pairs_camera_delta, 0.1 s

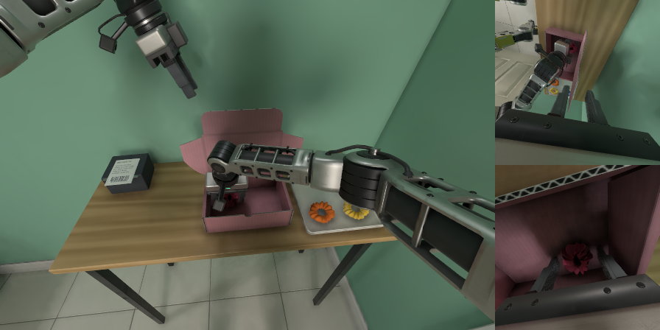R -57 103 637, -2 58 82, -100 7 -7, 70. L -126 -169 449, 37 65 66, -10 -68 73, 30. Base. Camera 528, 0 -74 -68

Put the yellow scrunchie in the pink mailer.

R: position x=+3 y=-6 z=-9 | base forward=+0 left=+0 turn_left=+0.0
